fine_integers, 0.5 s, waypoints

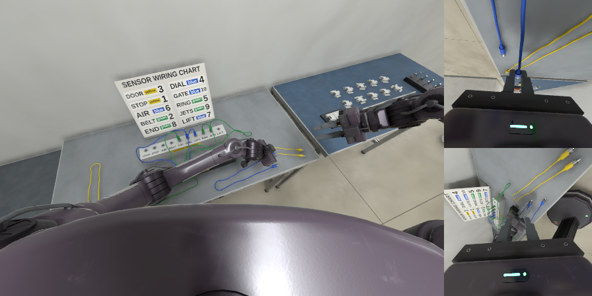R 447 -367 250, 22 65 -73, -54 -54 -64, 28. L 447 -245 74, 28 -65 -71, 93 38 3, 12. Base. Head 0 60. Camera 122 -4 707, 49 0 -87, 0 -100 0
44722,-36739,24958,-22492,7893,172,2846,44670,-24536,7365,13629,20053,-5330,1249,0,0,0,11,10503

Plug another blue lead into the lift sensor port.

44693,-36735,24967,-22500,7896,163,2846,47192,-19926,17741,16595,17511,-2262,42,7,7,-1,-8,10501
